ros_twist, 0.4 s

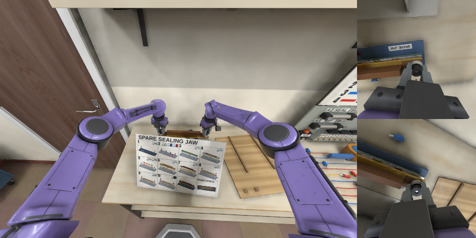R 649 -155 96, 0 0 -100, 55 -83 0, 25. L 648 145 97, 0 0 -100, 30 95 1, 25. Base. Camera 132 4 707, 72 3 -69, 5 -100 0

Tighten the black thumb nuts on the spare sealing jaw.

right_twist: {linear: {x: 0.000, y: 0.000, z: 0.000}, angular: {x: 0.00, y: 0.00, z: -0.11}}
right_gripper: {position: 0.015}
left_twist: {linear: {x: 0.000, y: 0.000, z: 0.000}, angular: {x: 0.00, y: 0.00, z: -0.10}}
left_gripper: {position: 0.016}
cmd_vel: {linear: {x: 0.000, y: 0.000}, angular: {z: 0.000}}
